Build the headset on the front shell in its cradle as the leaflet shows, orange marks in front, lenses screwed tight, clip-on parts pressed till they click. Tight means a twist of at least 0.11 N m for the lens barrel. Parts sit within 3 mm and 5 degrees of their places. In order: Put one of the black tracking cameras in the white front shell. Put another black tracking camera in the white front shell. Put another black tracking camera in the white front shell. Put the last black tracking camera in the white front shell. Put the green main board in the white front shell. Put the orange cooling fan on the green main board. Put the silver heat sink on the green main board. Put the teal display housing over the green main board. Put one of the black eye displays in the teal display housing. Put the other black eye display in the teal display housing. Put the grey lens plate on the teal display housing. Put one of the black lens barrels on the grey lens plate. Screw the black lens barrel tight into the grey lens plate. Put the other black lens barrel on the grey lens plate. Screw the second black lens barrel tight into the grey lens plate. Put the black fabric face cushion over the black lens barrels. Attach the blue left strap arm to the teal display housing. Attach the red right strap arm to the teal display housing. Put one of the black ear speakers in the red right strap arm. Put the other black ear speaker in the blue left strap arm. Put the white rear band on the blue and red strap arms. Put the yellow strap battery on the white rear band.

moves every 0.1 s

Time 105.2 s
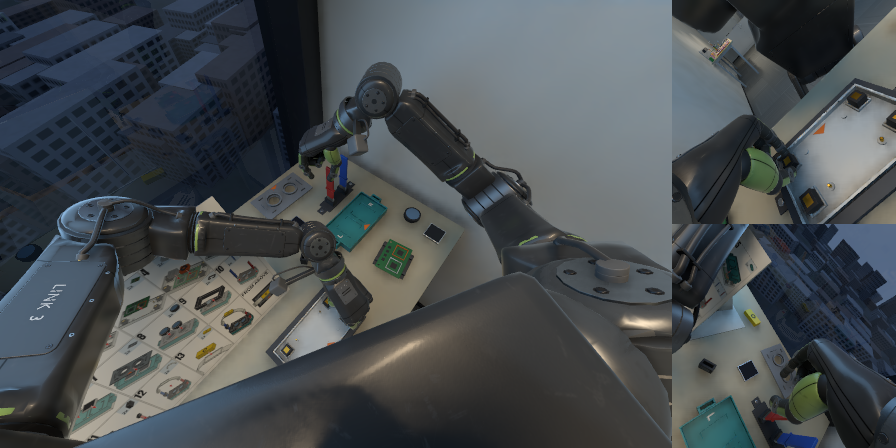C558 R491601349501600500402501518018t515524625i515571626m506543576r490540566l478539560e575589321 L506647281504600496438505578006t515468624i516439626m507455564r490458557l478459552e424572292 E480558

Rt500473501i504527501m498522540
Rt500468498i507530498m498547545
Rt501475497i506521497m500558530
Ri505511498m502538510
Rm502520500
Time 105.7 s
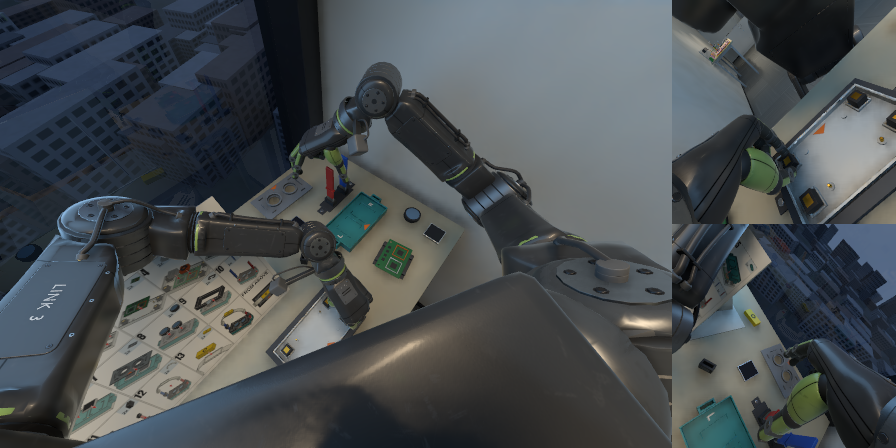C558 R491601349501600500402501518096t515488623i522605624m505599626r490540566l478539560e575589321 L506647281504600496438505578006t515468624i516439626m507455564r490458557l478459552e424572292 E480558

hold
R500500498500499500500 Lt501495498i501506498
R509505493500493500500 Lt500498499i500502499
R520512487500486500500 Lt500501500i500499500
R534521479500477500500 Lt500503500i500497500
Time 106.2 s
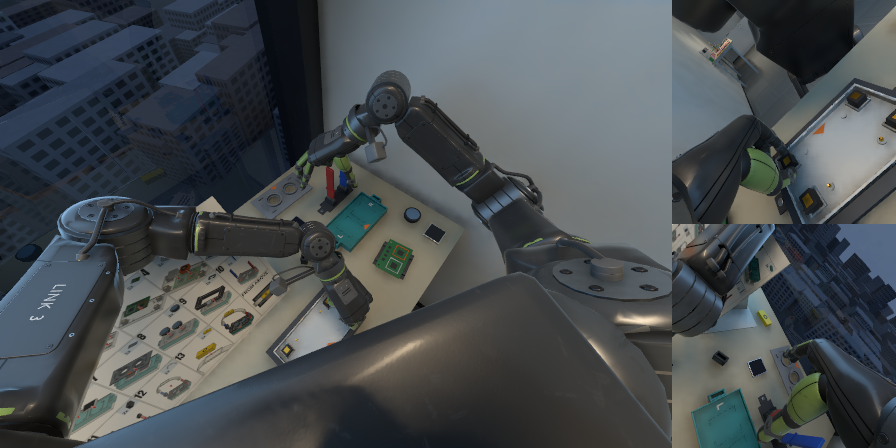C558 R498605345501600500400501503096t515488623i524604625m506606625r490540566l478539560e579590318 L506647281504600496438505578007t515469624i516438625m507455564r490458557l478459552e424572292 E480558

R544528472500469500500 L500498498t500505500i500495500
R548531470500466500500 L500488498502500502500t500505500i499494500m500501503r500500502l500500502
R548532470500465500500 L500475498504500504500t500503500i499494500m500500504r500500504l500501503e502475508
R548532469499465500500 L495461496i499498500m500499504r500500504e496466507
R548532469499465499500 L488450493i500501500m500499504r500500504l501502503
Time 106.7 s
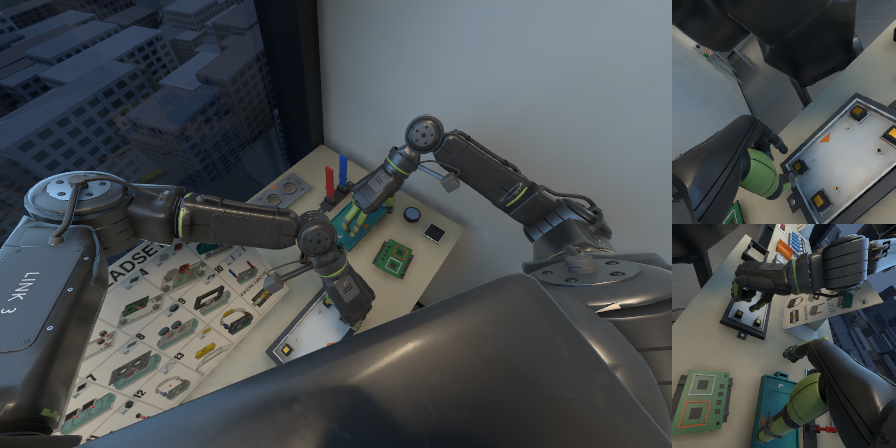C558 R523622330500600501418500442096t515488623i524604625m506606625r490540566l478539560e598589305 L504634280500600500438500578015t515474624i515431625m507455568r490458561l478460555e423562295 E480558

R545530472500467499500 L477449489m500500502r500502504l501501503
R539528476500471499500 L467455484500500500500m500500502r500502504l501501503
R527524482499479499500 L459462480m500500502e460471482
R515519489499488499500 L455469477l500500502
R507511495500494499500 L453474476m499500502
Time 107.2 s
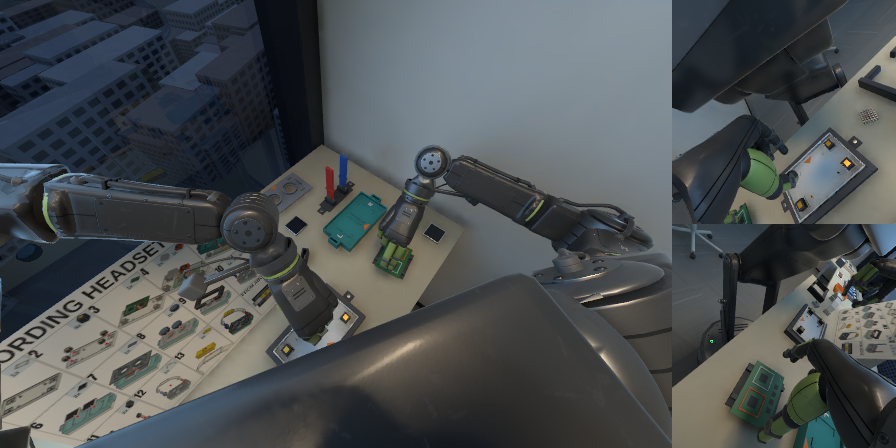C558 R539636321500600500447500415096t515488623i524604625m506606625r490540566l479539560e607586298 L484612271501600501437500578015t515474624i515433625m507455572r490460566l479461559e402546286 E480558

R503505497 L452476476e455484462
L455478478e458484459
L460481479m500501501
L469486484
L478490489m500501501
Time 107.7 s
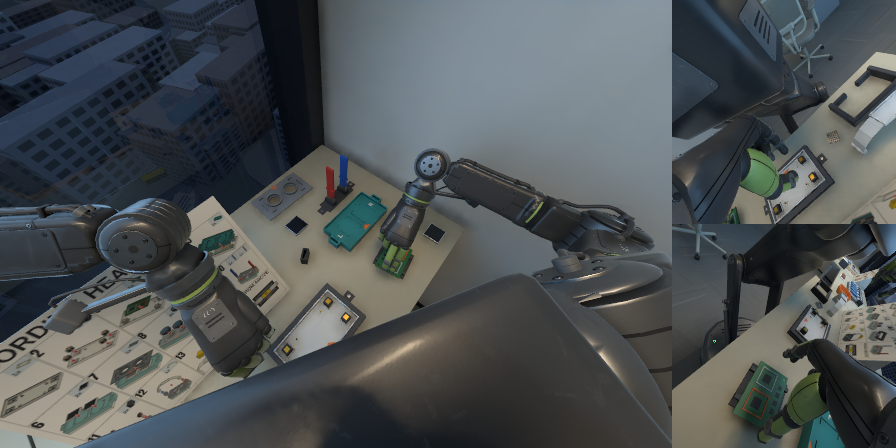C558 R540637320501600501448501415096t515488623i524604625m506606625r490540566l479539560e607586298 L464603261501600501437500578014t515474624i515433625m506456573r490460566l478461559e382540265 E480558

L487494494
L495497497m500500501
L499499499
hold
hold
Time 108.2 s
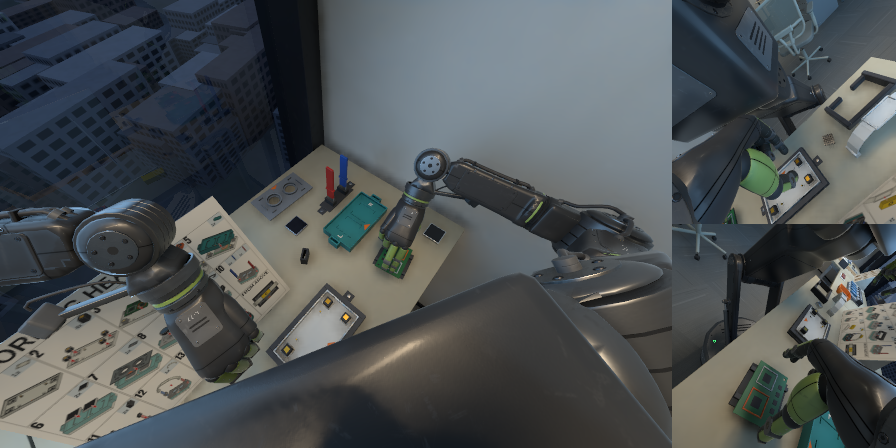C558 R540637320501600501448501415096t515488623i524604625m506606625r490540566l479539560e607587298 L462602260500600500438500578014t515474624i515433625m506456574r490460566l478461559e379540261 E480558

R500506499
R500515499500500501500
R500523499499500501500
R500526499
R500520499
